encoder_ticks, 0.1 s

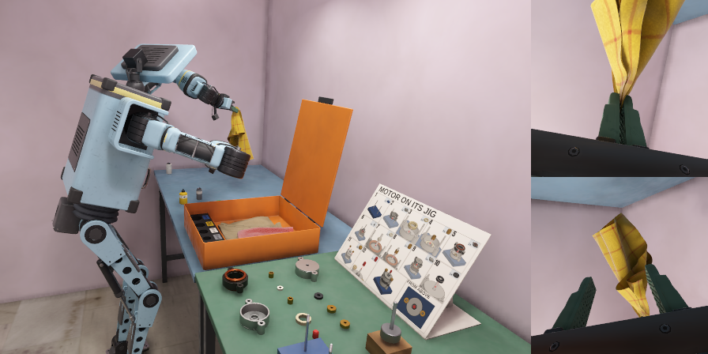R joints 90 43 -92 128 -8 -42 81, 488 -10 253, 70 68 -21, -70 71 -2, 62. L joints 149 20 -119 108 55 -83 110, 598 133 433, 87 30 -39, -32 95 1, 3. Torso joints 461. Base. Camera -284 -1569 642, 52 81 -28, 85 -53 5
3067,2532,996,3500,1962,1566,2968,62,3743,2276,693,3278,2673,1109,3295,3,461,0,0,2048

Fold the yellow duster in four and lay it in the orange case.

3091,2565,977,3474,1987,1670,2950,62,3736,2319,715,3302,2657,1148,3241,0,461,0,0,2048
